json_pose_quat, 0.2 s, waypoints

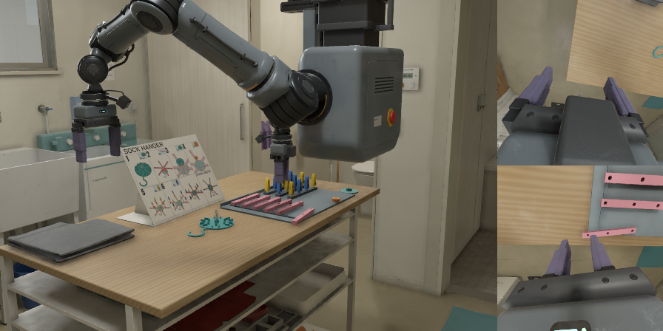R 330 -214 165, 0 0 -100, 17 -98 0, 36. L 487 417 332, 0 0 -100, 0 -100 0, 94. Base. Camera -507 1210 542, 55 -81 -20, -83 -56 -1
{"right": {"position": [0.330, -0.214, 0.165], "rotation": [0.002, -0.996, -0.088, 0.001], "gripper": 0.036}, "left": {"position": [0.487, 0.417, 0.332], "rotation": [0.000, 1.000, 0.000, 0.000], "gripper": 0.094}, "base": [0.000, 0.000, 0.000]}

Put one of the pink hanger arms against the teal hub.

{"right": {"position": [0.322, -0.241, 0.143], "rotation": [0.002, -0.995, 0.095, 0.000]}}
